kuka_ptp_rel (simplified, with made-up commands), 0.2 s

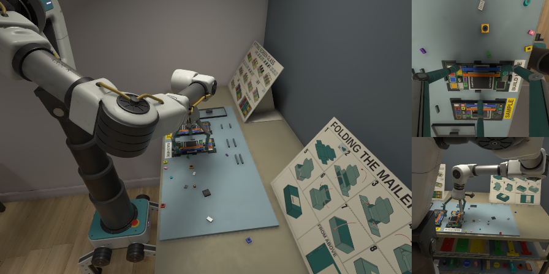R joints 62 36 -88 99 -112 72 94, 430 -36 33, 1 14 -99, -87 49 6, 115, tips 0 -64 199, 56 32 199, -55 32 200. Torso joints 521. Base. Camera 432 -774 633, 6 79 -61, 99 -11 -4

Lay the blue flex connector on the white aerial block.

PTP_REL {A1 0.71, A2 -0.22, A3 0.11, A4 0.57, A5 0.32, A6 1.43, A7 0.67}
GRIP(109.2)
SET_thumb({thumb_x 0.0, thumb_y 6.4, thumb_z 0.0})
SET_index({index_x -6.2, index_y -3.1, index_z 0.1})
SET_middle({middle_x 4.4, middle_y -2.4, middle_z 0.0})
